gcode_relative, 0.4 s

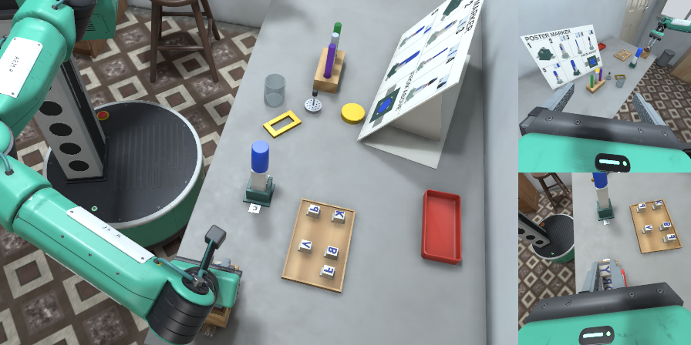R 337 -747 128, 23 63 -75, 94 -34 0, 20. L 550 97 365, 22 -87 -45, -97 -23 -4, 110. Base. Camera 361 -1108 931, 7 56 -83, 99 -11 1

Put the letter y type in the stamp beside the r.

T1 G91 G1 X0.5 Y1.1 Z-9.6 A0.0 B0.0 C0.0 S8.8
